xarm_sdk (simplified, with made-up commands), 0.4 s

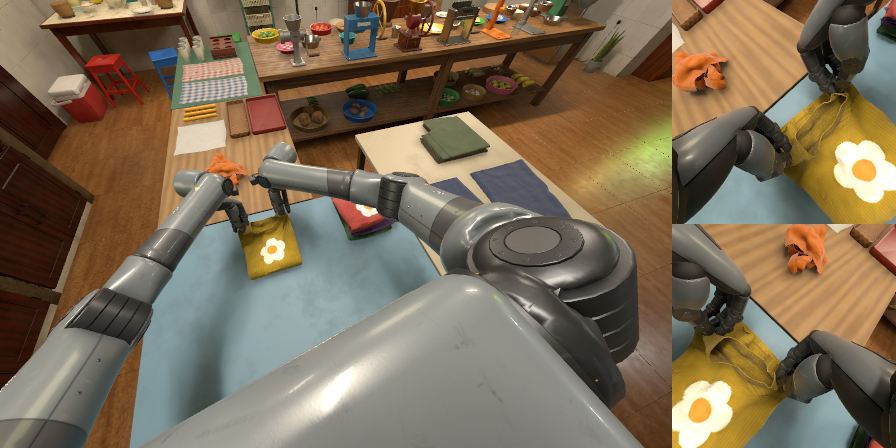R 617 -74 83, -50 13 -86, 87 8 -49, 0, tips 17 48 120, 24 55 124, 6 58 124, -13 52 121. L 618 61 79, -52 2 -86, -81 32 49, 0, tips 17 -45 121, 24 -58 124, 6 -57 124, -13 -53 121. Base. Camera 113 -32 717, 49 -25 -83, -46 -89 0
right.set_servo_cartesian([616.7, -74.5, 83.2, -150.3, -8.6, 90.3])
right.set_gripper_position(0)
right.move_thumb(16.8, 48.1, 119.9)
right.move_index(24.2, 54.8, 123.7)
right.move_middle(5.6, 57.6, 124.4)
right.move_ring(-13.0, 51.6, 121.3)
left.set_servo_cartesian([617.6, 61.0, 78.6, 150.0, -8.5, -106.4])
left.set_gripper_position(0)
left.move_thumb(16.8, -45.0, 120.5)
left.move_index(24.5, -58.0, 124.3)
left.move_middle(5.6, -57.0, 123.5)
left.move_ring(-13.1, -53.0, 121.3)
base.move(0.0, 0.0, 0.0)

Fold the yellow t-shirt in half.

right.set_servo_cartesian([617.0, -74.0, 83.0, -150.2, -8.7, 90.3])
right.move_thumb(21.0, 68.5, 108.7)
right.move_index(23.2, 38.9, 116.5)
right.move_middle(5.6, 47.7, 120.0)
right.move_ring(-13.1, 51.5, 121.3)
left.set_servo_cartesian([617.6, 60.7, 78.2, 149.9, -8.5, -106.4])
left.move_thumb(20.9, -67.9, 108.5)
left.move_index(23.5, -40.3, 116.3)
left.move_middle(5.6, -49.8, 120.3)
left.move_ring(-13.2, -53.0, 121.3)
base.move(0.1, 0.0, 0.0)
